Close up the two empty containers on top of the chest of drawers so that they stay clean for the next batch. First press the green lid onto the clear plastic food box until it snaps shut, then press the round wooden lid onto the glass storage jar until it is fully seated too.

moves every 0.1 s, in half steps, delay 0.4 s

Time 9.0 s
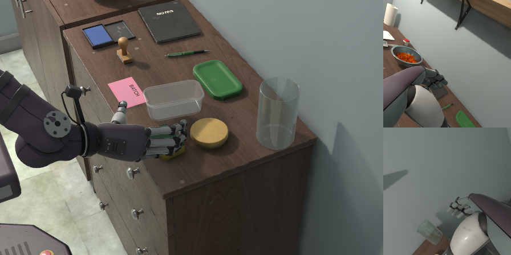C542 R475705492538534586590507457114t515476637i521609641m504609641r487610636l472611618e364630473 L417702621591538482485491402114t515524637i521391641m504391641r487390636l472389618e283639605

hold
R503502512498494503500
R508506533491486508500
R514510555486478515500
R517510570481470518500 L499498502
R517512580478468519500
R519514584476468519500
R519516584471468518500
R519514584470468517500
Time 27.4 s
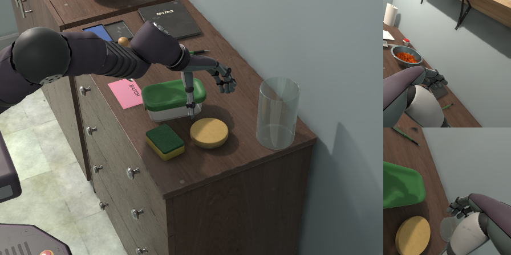C542 R505752559531592474564500577114t515477638i521607641m504608640r487609636l472608620e430659480 L418702621591538482485490402114t515524637i521391641m504391641r487390636l472389618e283639605

hold
R500526500
R501554498
R502586497502500501500
R500596497
R498586499502500501500
R498568499
R498550499
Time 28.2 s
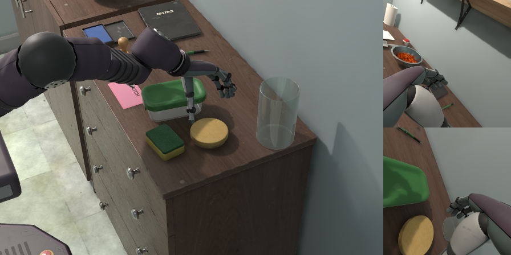C542 R505761559531592474564500577114t515477638i521607641m504608640r487609636l472608620e434664480 L418702621591538482485490402114t515524637i521391641m504391641r487390636l472389618e283639605

R498540499
R498524499
hold
hold
hold
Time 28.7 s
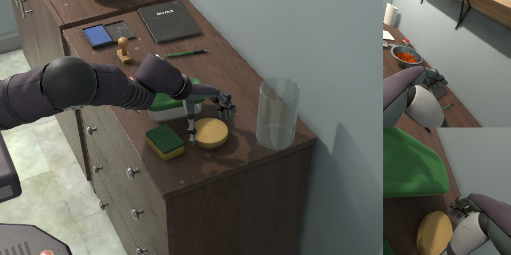C542 R505776559530592475564500577114t515477638i521607641m504608640r487609636l472608620e441675479 L418702621591538482485490402114t515524637i521391641m504391641r487390636l472389618e283639605

Rt500508502i500495500m500495500r500496500l500496501
Rl500495501
Ri500495500m500495500r500496500l500496500
Rt500500501i500495500m500495500r500496500
Rt500497500i500495500m500495500r500496500
Ri500500501m500495500r500495500l500498499
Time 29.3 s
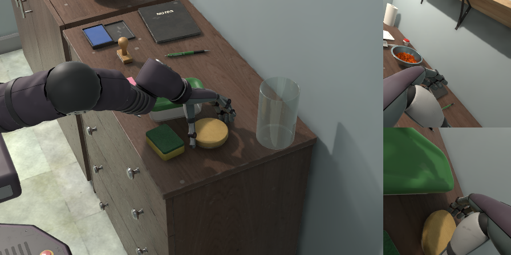C542 R505778559530592475564500577109t515481639i521604641m504605640r487606636l473604622e441676479 L418702621591538482485490402114t515524637i521391641m504391641r487390636l472389618e283639605

Ri500502500m500495500r500495500l500496500
Rm500495500r500495500l500496500
Ri500501500m500495500r500495500l500496500
Rt500505501i500498500m500499500l500498500
Rt500519505i500490501m500496500
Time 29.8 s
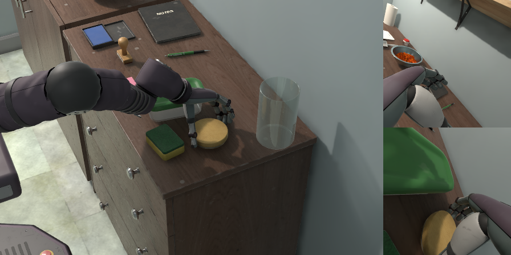C542 R505778559530592475564500577102t515481639i521601641m504596640r487598636l473599621e441676479 L418702621591538482485490402114t515524637i521391641m504391641r487390636l472389618e283639605

Rt500532505i499483500m500493499
R498494499t500533504i499484500m501488499
R498470499i499483500m501485499r500499500
R500438500500498500500t500528503
R504404501500492500500i499481500
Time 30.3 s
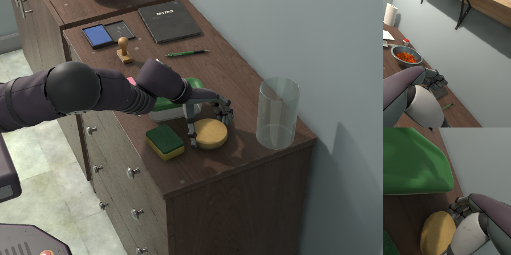C542 R505778559530592475564500577095t515487641i521597641m503596641r487594636l473595621e441676479 L418702621591538482485490402114t515524637i521391641m504391641r487390636l472389618e283639605

R508386499500486500500i499482500m501484498
R514374498500478500500
R517372498500474500500
R522372497500474500500
R528376496500474500500e456454502
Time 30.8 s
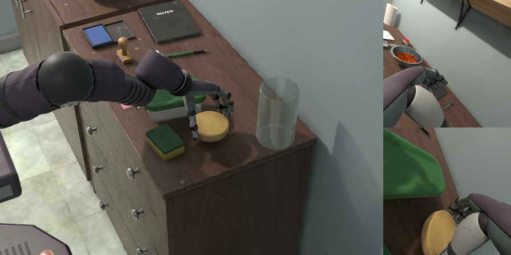C542 R506766559531592475562500578093t515488641i521597641m504596641r487593636l473595621e435666479 L418702621591538482485490402114t515524637i521391641m504391641r487390636l472389618e283639605

R548388496501470498500e490492487
R569410494500468500500e527532478
R594446491500470500500e559568484
R610476493500472500500e578596496
R620496490500474500500
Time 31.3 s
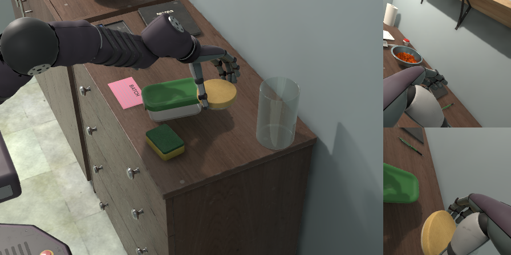C542 R513736559536592483543500590093t515488641i521597641m504596641r487593636l473595621e424653479 L417702621591538482485490402114t515524637i521391641m504391641r487390636l472389618e283639605

R617500490500476500500
R598502489500480500500
R573502492500484497500
R541500496
Rt499528503
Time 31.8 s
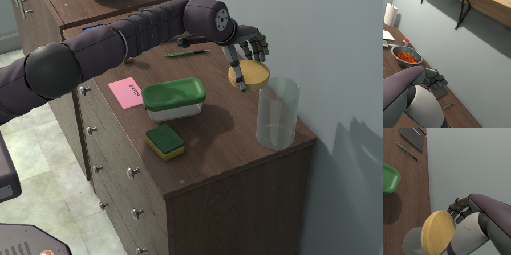C542 R537730558538592491523500597093t515488641i521597641m504596641r487593636l473595621e440673480 L418702621591538482485491402114t515524637i521391641m504391641r487390636l472389618e283639605

hold
hold
R498498499500500500500
hold
hold
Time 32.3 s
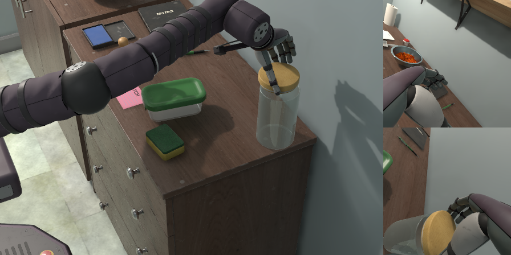C542 R547730557539592494516500599093t515488641i521597641m504596641r487593636l473595621e445682486 L418702621591538482485491402114t515524637i521391641m504391641r487390636l472389618e283639605

R502512504503500500500
R504526508
R504534505503500500500
R500530503
R498522499t500527503
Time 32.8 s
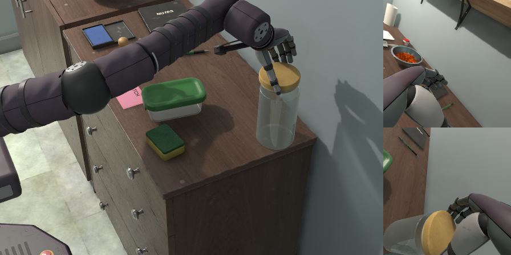C542 R548731557539592494516500599093t515488641i521597641m504596641r487593636l473595621e446683486 L418702621591538482485491402114t515524637i521391641m504391641r487390636l472389618e283639605

R497520500
R497516500
R497516500
hold
hold
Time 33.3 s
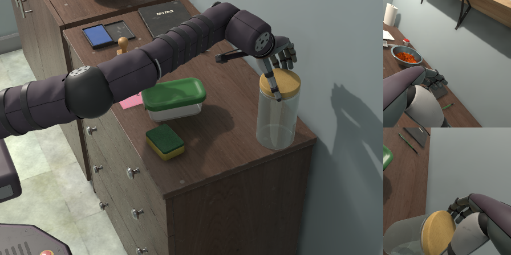C542 R548737558539592495516499599093t515488641i521597641m504596641r487593636l473595621e447685486 L418702621591538482485491402114t515524637i521391641m504391641r487390636l472389618e283639605

Rt503527504m501485499
hold
hold
R498512499
R498518499
R497522498
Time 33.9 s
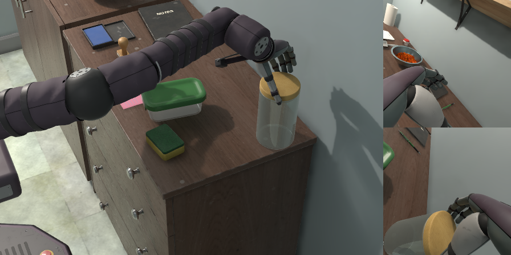C542 R548739558539592495516498599093t514488641i521596641m504596641r487593636l473595621e447686486 L418702621591538482485490402114t515524637i521391641m504391641r487390636l472389618e283639605

R497524498
R497526498t504527504m501486499
R497526498
R498526496
Rt502532503i500485500m501489499r500495500
R500518497
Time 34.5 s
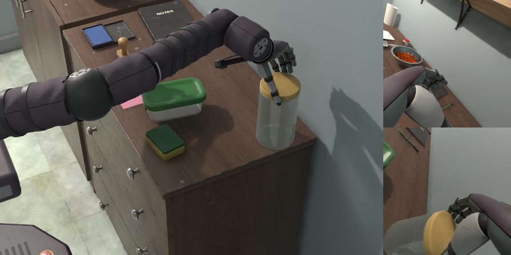C542 R548740558540591496516498599094t513487641i520596641m503596641r487593636l473595621e447686485 L417702621591538482485490402114t515524637i521391641m504391641r487390636l472389618e283639605

R500510497
R500504497m501488499r501498500
R497500498
R497500498
hold
hold
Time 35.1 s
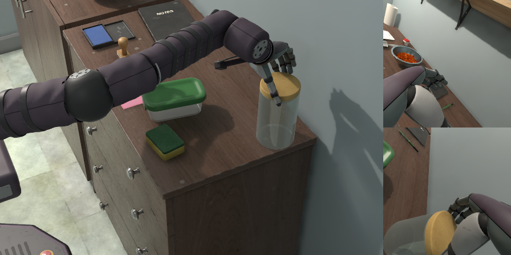C542 R548740558540592496516497599093t514488641i520596641m503596640r487591636l473595621e447686485 L417702621591538482485491402114t515524637i521391641m504391641r487390636l472389618e283639605

Rt500515503i500492501m501494500r500499500
R498500499t499500500i500499500m500499500r499500500
Rt500498500i500502500m500502500r500502500l500502500
Rt500497499i500504500m500504500r500505500l500503500
Rt500493498i500510500m500511500r501514500l500512499
Rt500491497i500509500m501509500r501515500l500510499
Rt500494498i500505500l500504499
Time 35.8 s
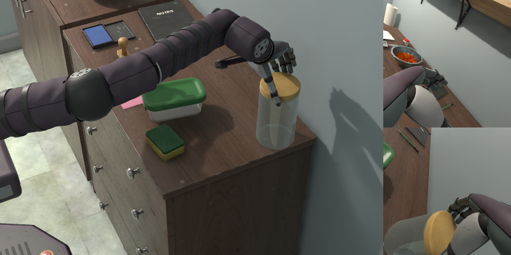C542 R548740558539592496516498599097t515485641i521598641m503598641r487592636l473596621e447686486 L418702621591538482485491402114t515524637i521391641m504391641r487390636l472389618e283639605

Rr500503500l500502499
hold
hold
R498496499
hold
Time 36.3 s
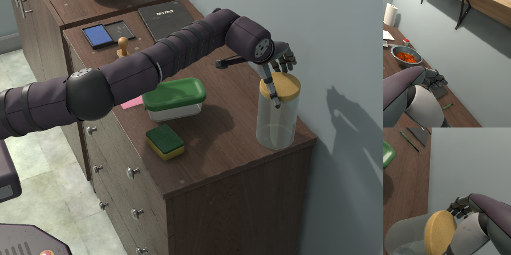C542 R548740558539592495516499599114t515477638i521608641m504608641r488609636l472607620e447686486 L418702621591538482485491402114t515524637i521391641m504391641r487390636l472389618e283639605

R497480500
R497456500
R485430496e491476496
R466416489
R437422478
R410442470
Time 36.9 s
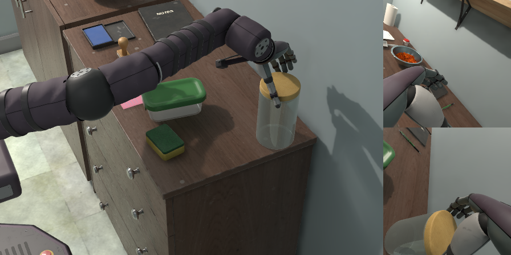C542 R549738558539592495516499599114t515477638i521608641m504608641r488609636l472610619e446685486 L418702621591538482485491402114t515524637i521391641m504391641r487390636l472389618e283639605

R394462465
R386474462
R386476462e418424433
R386478462e413428442
R397480468
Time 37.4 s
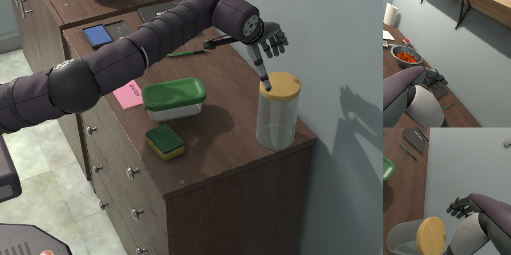C542 R537723554540592495516498599114t515477638i521608641m504608641r488609636l472610619e437670475 L418702621591538482485490402114t515524637i521391641m504391641r487390636l472389618e283639605

R418484473
R445488484
hold
hold
hold
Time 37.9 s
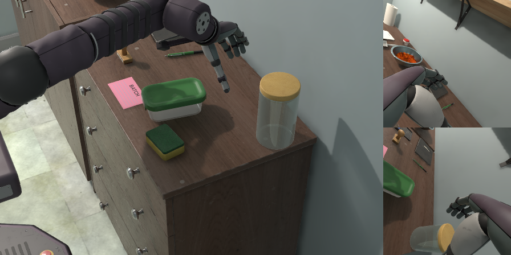C542 R513718546540592495516498599114t515477638i521608641m504608641r488609636l472610619e418654463 L418702621591538482485490402114t515524637i521391641m504391641r487390636l472389618e283638605

hold
hold
hold
hold
R496496499
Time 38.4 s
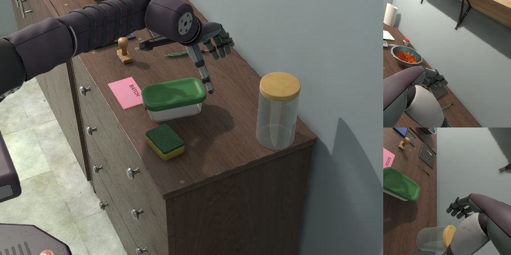C542 R508718544539592495516499599114t515477638i521608641m504608641r488609636l472610619e415652462 L418702621591538482485490402114t515524637i521391641m504391641r487390636l472389618e283638605

hold
hold
R498498499
hold
hold
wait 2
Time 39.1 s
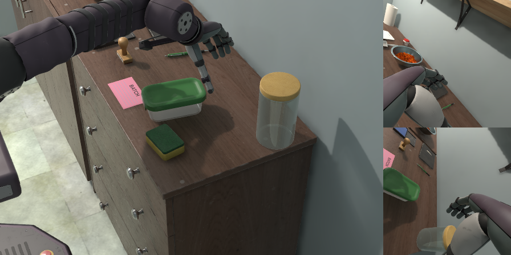C542 R508717544539592495516499599114t515477638i521608641m504608641r488609636l472610619e415652462 L418702621591538482485490402114t515524637i521391641m504391641r487390636l472389618e283638605

hold
hold
hold
hold
hold
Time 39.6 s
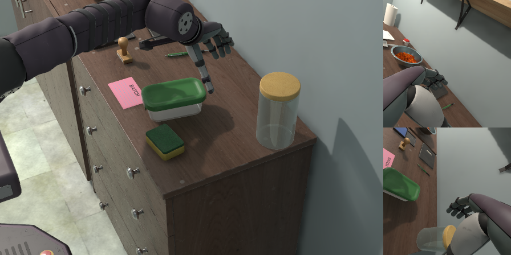C542 R508717544539592495516499599114t515477638i521608641m504608641r488609636l472610619e415652462 L418702621591538482485490402114t515524637i521391641m504391641r487390636l472389618e284638605

done
